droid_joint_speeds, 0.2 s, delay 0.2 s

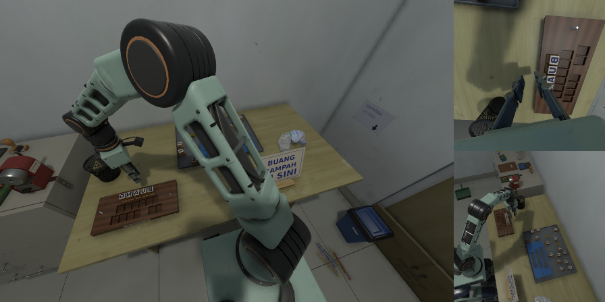R joints -28 35 23 92 -16 57 127, 407 375 79, 0 0 -100, -94 -33 0, 28. Torso joints 221. Base. Camera -5 113 604, 63 -18 -76, -28 -96 0

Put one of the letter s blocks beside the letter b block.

[0.58, 0.16, 0.25, -0.21, -0.22, 0.18, -1.34, 0.80, -0.008, 0.000, 0.000, 0.00]
